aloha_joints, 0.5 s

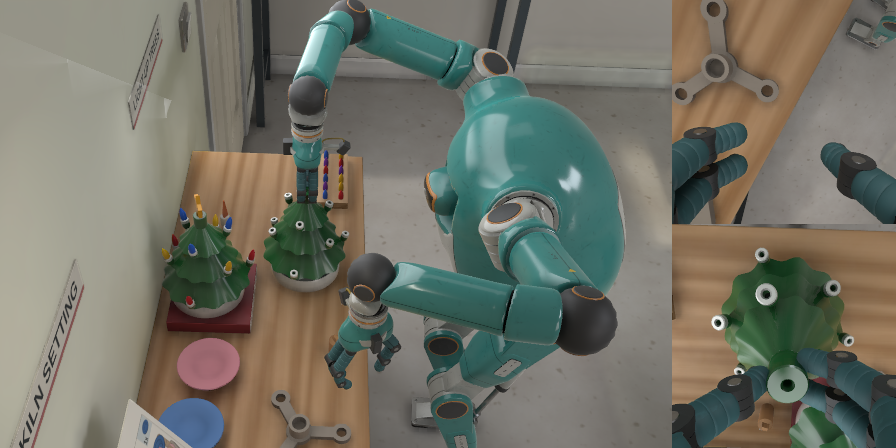R joints 127 36 -79 90 110 -91 -14, 441 40 226, 1 0 -100, -9 100 0, 15, tips 0 -16 145, 12 16 147, -12 15 146. L joints 80 124 -58 120 -65 85 -135, 329 452 200, 0 0 -100, -91 -42 0, 48, tips 0 33 146, 12 -32 147, -12 -32 147. Torso joints 436. Base. Camera 402 1207 1282, -2 -71 -70, -100 -2 4
[1.399, 2.163, -1.011, 2.099, -1.143, 1.476, -2.353, 0.38, 0.000, 0.033, 0.146, 0.012, -0.032, 0.147, -0.012, -0.032, 0.147, 2.213, 0.629, -1.374, 1.567, 1.928, -1.580, -0.243, 0.12, 0.000, -0.016, 0.145, 0.012, 0.016, 0.147, -0.012, 0.015, 0.146, 0.436, 0.000, 0.000, 0.000]

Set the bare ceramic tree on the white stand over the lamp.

[1.399, 2.164, -1.012, 2.100, -1.143, 1.475, -2.353, 0.38, 0.000, 0.033, 0.146, 0.012, -0.032, 0.147, -0.012, -0.032, 0.147, 2.199, 0.627, -1.378, 1.579, 1.915, -1.567, -0.237, 0.00, 0.000, 0.006, 0.135, 0.012, -0.003, 0.139, -0.012, -0.002, 0.139, 0.436, 0.000, 0.000, 0.000]
